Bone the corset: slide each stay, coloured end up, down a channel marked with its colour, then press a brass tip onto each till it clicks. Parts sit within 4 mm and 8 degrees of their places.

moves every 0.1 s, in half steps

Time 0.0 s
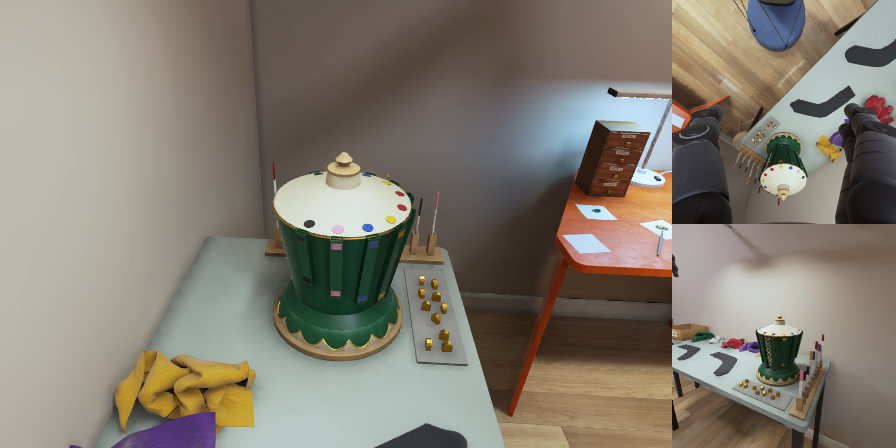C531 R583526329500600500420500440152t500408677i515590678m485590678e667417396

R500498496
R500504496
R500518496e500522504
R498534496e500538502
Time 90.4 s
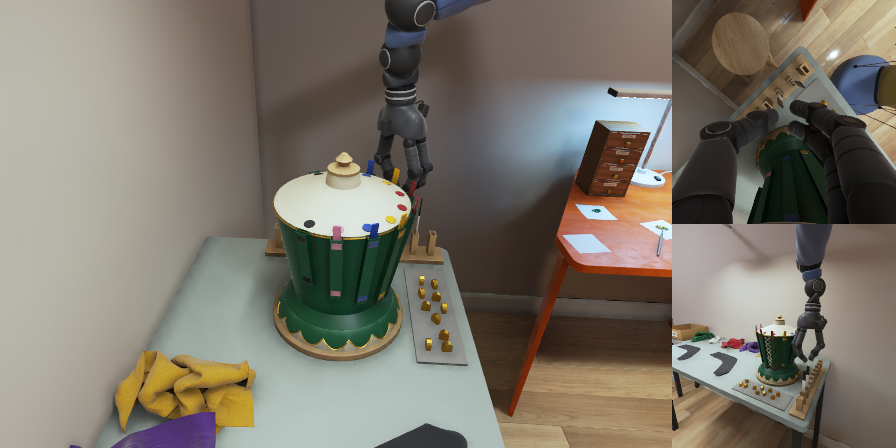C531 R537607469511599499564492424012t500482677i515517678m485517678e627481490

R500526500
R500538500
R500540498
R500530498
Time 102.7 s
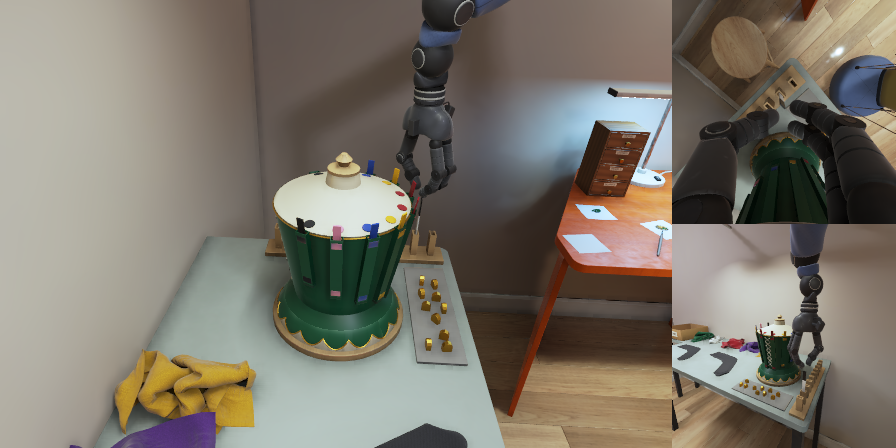C531 R549607469506600500564496424012t500482676i515517678m485516678e639473492

hold
R500510496
R500524496
R500538498
R498538498500500500500
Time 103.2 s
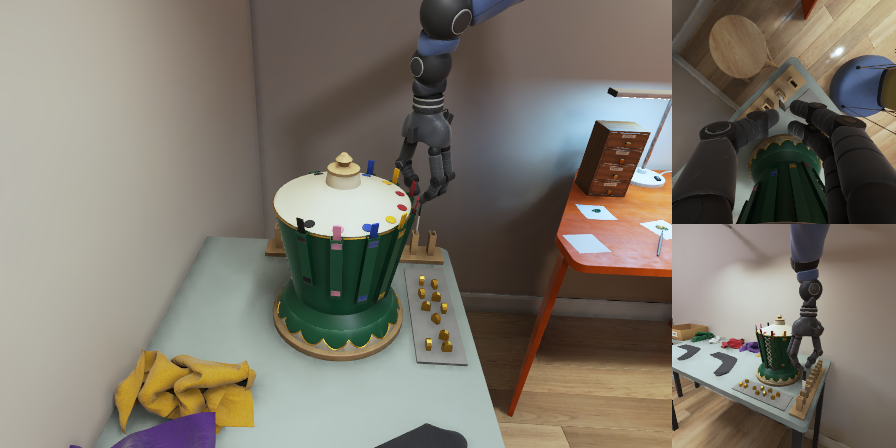C531 R549611468507600500564496424012t500482676i515517678m485516678e638476493

R500532496
R500520496e499534512
hold
hold
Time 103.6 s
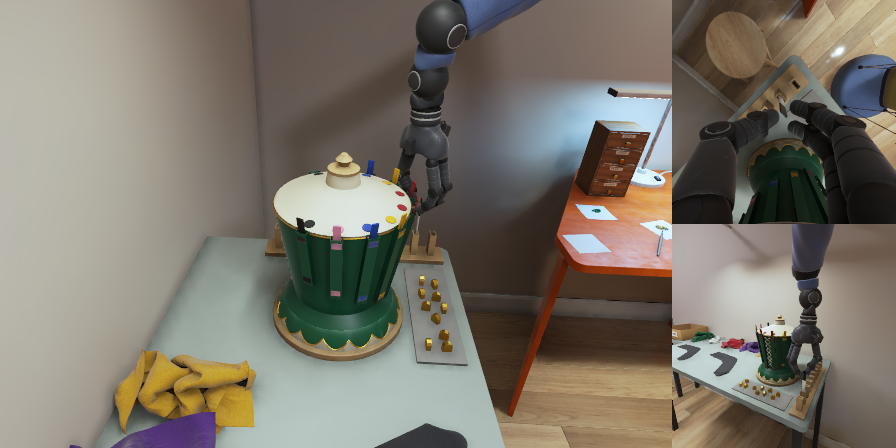C531 R549617468507600499564495424012t500482676i515517678m485516678e637482494

hold
Rt500504500i500495500m500495500
hold
R500498498i500495500m500495500
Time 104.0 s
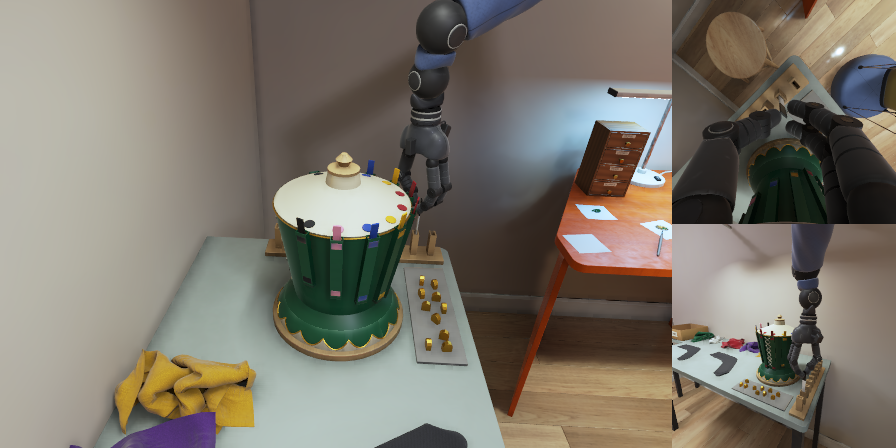C531 R549617468506600500564496424005t500485676i515513678m485513678e637482494

Rt500504501i500495500m500495500
Rt500504501i500495500m500495500
Rt500504500i500495500
Rt500502499i500498499
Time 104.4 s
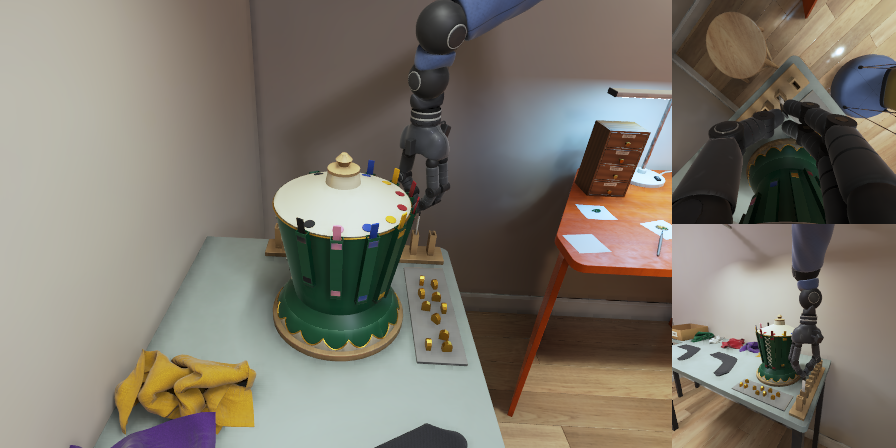C531 R549617468507600500564495424000t500489677i515508678m485508678e637482494

Rt500505498i500496499m500496499
Rt500508496i500494497m500494497
Rt500509496i500493497m500493497
Ri500493497
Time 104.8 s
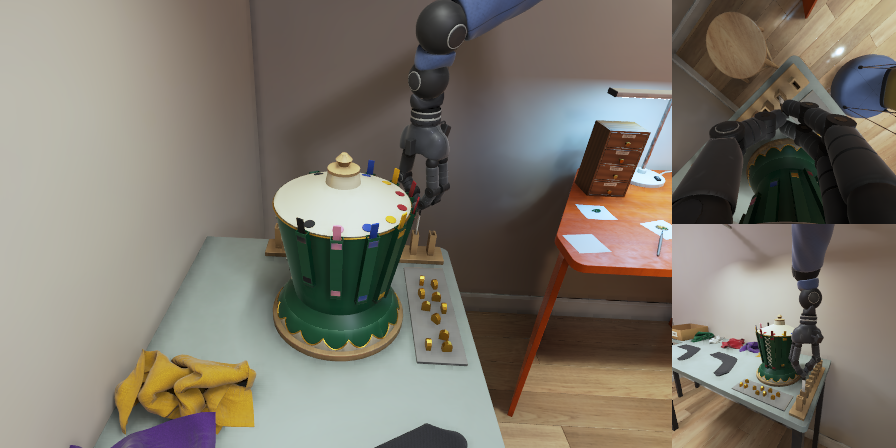C531 R549617468507600500564495424000t500492675i515507677m485504677e637482494

R500488496
R500472496
R500446498i500493497
R500422498
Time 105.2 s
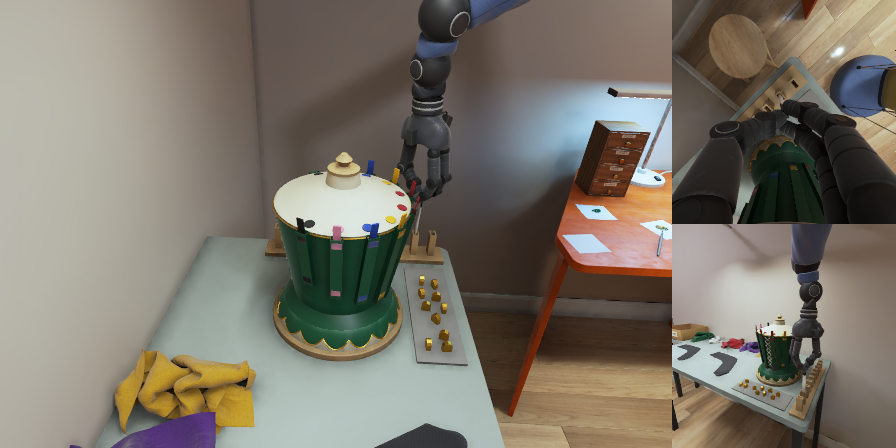C531 R549610469506600500564496424000t500492675i515507677m485504677e638479494

R498406496500498500500
R496404496500496500500e513450483
R480404495498482500500e497446474
R458400492496460500500e478442465
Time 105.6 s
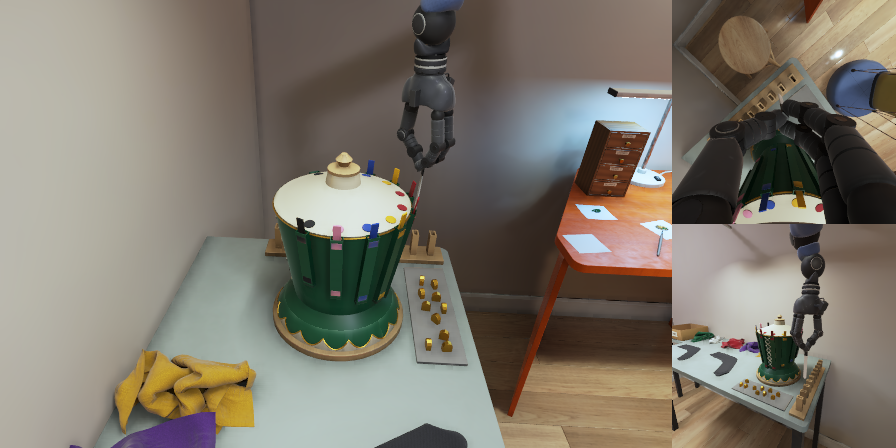C531 R546590468506600499571495430000t500492675i515507677m485504677e642468490

R440402489496438500500
R432410489494424502500
R430418489494416502500
R432420489494412504500e451448444
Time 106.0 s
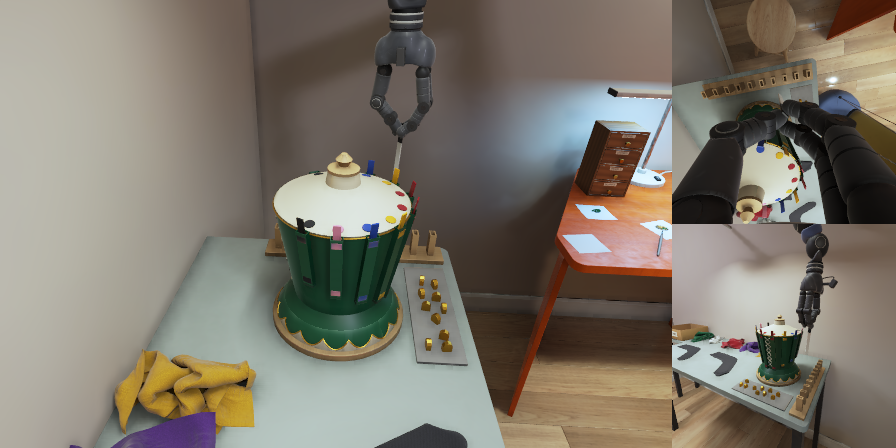C531 R532572467506600498597494478000t500492675i515507677m485504677e634456481

R431422487494412504500e449448437
R429424487494412504500e445452435
R425428486494412506500e441456431
R423428484494414506500
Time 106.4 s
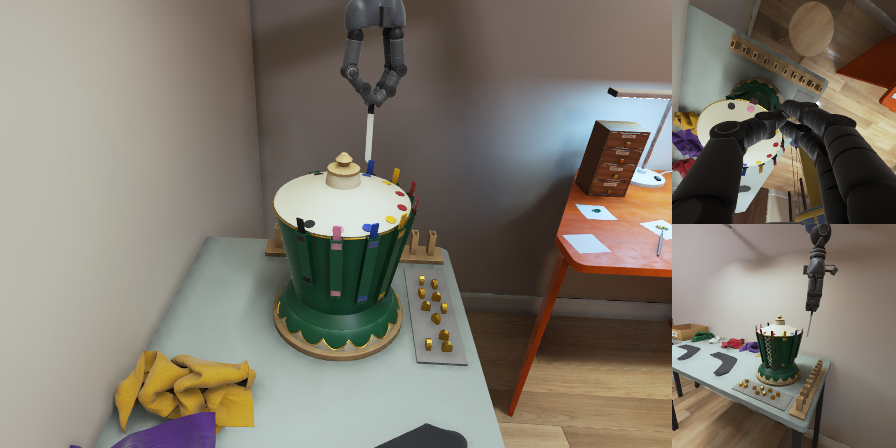C531 R516557464505600495591497541000t500492675i515507677m485504677e623444466

R423436480496414506500
R419442476496414508500
R417458470496422508500e427492430
R420478464498438506500e424518448
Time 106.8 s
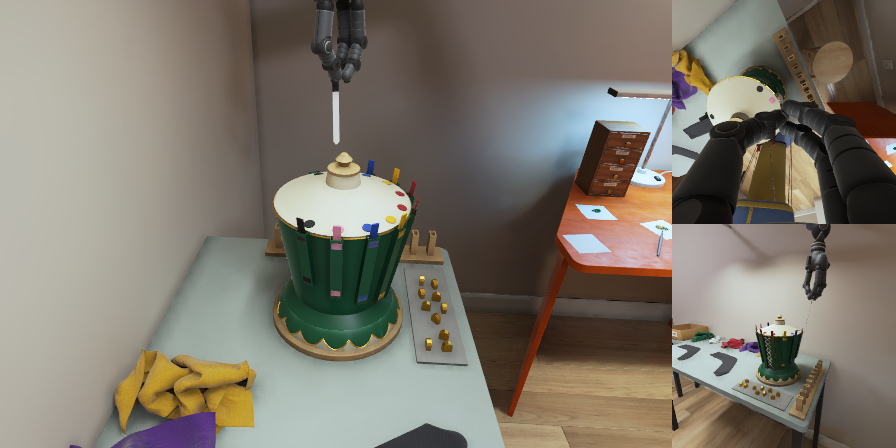C531 R501547460504600494559502581000t500492675i515507677m485504677e610438450

R432504463498456504500e431536469
R451524468500474502500e448546494
R475532479500488502500e467544510
R493526488
